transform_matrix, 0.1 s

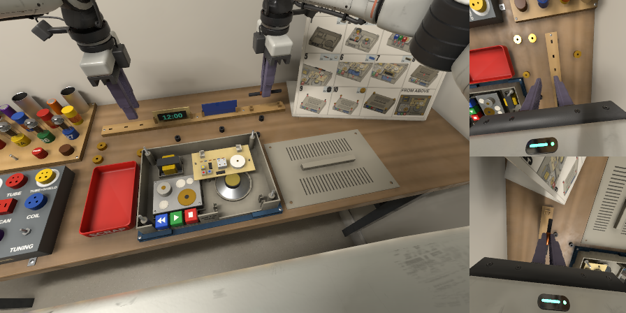R 618 -188 87, 0 0 -100, -100 -3 0, 9. L 591 185 97, 0 0 -100, 100 2 0, 33. Base. Head -10 55. Camera 141 -12 465, 56 -10 -82, -17 -99 0
right matrix: 0.029 -1.000 0.003 0.618 -1.000 -0.029 -0.003 -0.188 0.003 -0.003 -1.000 0.087; gripper: 0.009
left matrix: -0.025 1.000 0.000 0.591 1.000 0.025 0.002 0.185 0.002 0.000 -1.000 0.097; gripper: 0.033
base: 0.000 0.000 0.000
head: -0.173 0.961

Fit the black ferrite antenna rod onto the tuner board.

right matrix: 0.030 -1.000 -0.001 0.587 -1.000 -0.030 -0.002 -0.158 0.002 0.002 -1.000 0.108; gripper: 0.000
